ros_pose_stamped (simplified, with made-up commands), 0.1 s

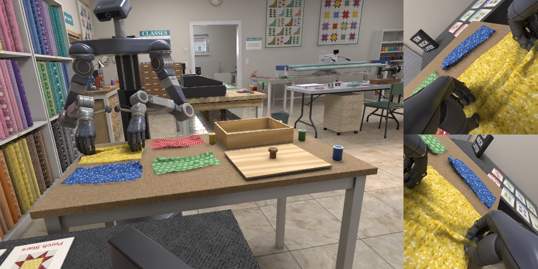R 434 -131 15, 2 1 -100, 99 14 2, 0, tips 16 41 122, 21 56 124, 4 57 125, -13 54 122, -28 56 110. L 427 52 14, 1 0 -100, -99 14 -1, 24, tips 16 -31 123, 21 -69 125, 4 -70 124, -13 -67 122, -28 -70 109. Base. Camera 1497 207 360, -95 14 -28, 16 99 -5
right_pose: {position: {x: 0.4344, y: -0.1309, z: 0.0153}, orientation: {x: 0.655, y: 0.755, z: 0.010, w: 0.007}}
right_gripper: {position: 0.0003}
right_thumb: {thumb_x: 0.0157, thumb_y: 0.0414, thumb_z: 0.1221}
right_index: {index_x: 0.0210, index_y: 0.0560, index_z: 0.1241}
right_middle: {middle_x: 0.0040, middle_y: 0.0573, middle_z: 0.1246}
right_ring: {ring_x: -0.0125, ring_y: 0.0536, ring_z: 0.1216}
right_little: {little_x: -0.0280, little_y: 0.0555, little_z: 0.1096}
left_pose: {position: {x: 0.4270, y: 0.0523, z: 0.0141}, orientation: {x: -0.655, y: 0.755, z: -0.006, w: 0.004}}
left_gripper: {position: 0.0238}
left_thumb: {thumb_x: 0.0159, thumb_y: -0.0309, thumb_z: 0.1228}
left_index: {index_x: 0.0212, index_y: -0.0690, index_z: 0.1248}
left_middle: {middle_x: 0.0041, middle_y: -0.0704, middle_z: 0.1245}
left_ring: {ring_x: -0.0126, ring_y: -0.0675, ring_z: 0.1219}
left_little: {little_x: -0.0279, little_y: -0.0699, little_z: 0.1093}
base: {forward: 0.0000, left: 0.0000, turn_left: 0.000}

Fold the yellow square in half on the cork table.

right_pose: {position: {x: 0.4345, y: -0.1308, z: 0.0153}, orientation: {x: 0.655, y: 0.755, z: 0.010, w: 0.007}}
right_gripper: {position: 0.0000}
right_thumb: {thumb_x: 0.0157, thumb_y: 0.0442, thumb_z: 0.1211}
right_index: {index_x: 0.0209, index_y: 0.0534, index_z: 0.1232}
right_middle: {middle_x: 0.0041, middle_y: 0.0560, middle_z: 0.1237}
right_ring: {ring_x: -0.0125, ring_y: 0.0538, ring_z: 0.1216}
right_little: {little_x: -0.0279, little_y: 0.0555, little_z: 0.1096}
left_pose: {position: {x: 0.4270, y: 0.0529, z: 0.0126}, orientation: {x: -0.656, y: 0.755, z: -0.004, w: 0.003}}
left_gripper: {position: 0.0179}
left_thumb: {thumb_x: 0.0159, thumb_y: -0.0339, thumb_z: 0.1228}
left_index: {index_x: 0.0212, index_y: -0.0640, index_z: 0.1248}
left_middle: {middle_x: 0.0041, middle_y: -0.0674, middle_z: 0.1245}
left_ring: {ring_x: -0.0126, ring_y: -0.0645, ring_z: 0.1219}
left_little: {little_x: -0.0279, little_y: -0.0669, little_z: 0.1093}
base: {forward: 0.0000, left: 0.0002, turn_left: 0.000}
